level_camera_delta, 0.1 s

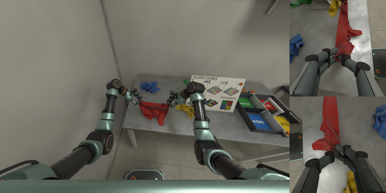R 183 583 439, -44 88 20, 16 -15 98, 0, tips 0 -5 145, 12 3 147, -12 2 147. L -37 581 463, 65 75 9, -5 16 -99, 0, tips 0 6 146, 12 -7 147, -12 -7 148. Base. Head 0 49. Camera 1552, 0 75 66, 100 0 0

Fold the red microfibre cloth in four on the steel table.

R499451483501499506500t500521488i500483491m500485491 L496452485500500497500t500478487i500517492m500518491 B500500500
